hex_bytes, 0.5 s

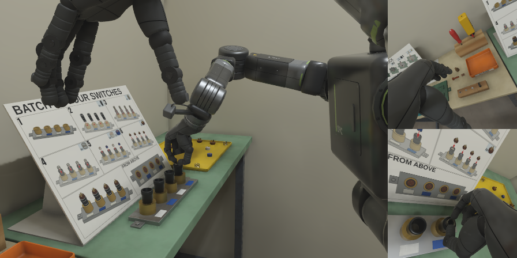R -47 284 813, 0 100 0, -64 0 77, 4, tips 18 33 107, 19 60 108, 7 45 63, -10 43 56, -22 42 51. L -73 32 314, 0 100 0, 99 0 -13, 96, tips 15 12 123, 21 -106 124, 4 -106 125, -13 -107 122, -28 -104 102. Base. Camera 343, 0 22 98, 100 2 0

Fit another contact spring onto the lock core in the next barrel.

800800800800800800DBF8037A880B7F586F80C8007E685A8037E28508077E7840800800800800800800000800800800800800800800800800800800800800800800800800800
